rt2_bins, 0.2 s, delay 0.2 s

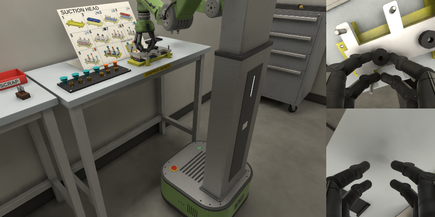R 444 -223 955, 0 0 -100, -64 77 0, 33, tips 19 -24 147, 18 25 147, -18 24 147, -18 -24 147. L 356 103 925, 0 0 -100, -38 -93 0, 23, tips 18 19 147, 18 -20 147, -18 -7 143, -18 7 143. Base. Camera -509 877 1258, 60 -62 -51, -72 -69 -2

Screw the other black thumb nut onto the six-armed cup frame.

0 128 128 128 128 128 128 188 128 128 128 128 128 128 128 128 128 128 128 128 129 122 128 128 128 211 185 128 132 127 128 124 128 128 121 130 128 135 130 128 128 128
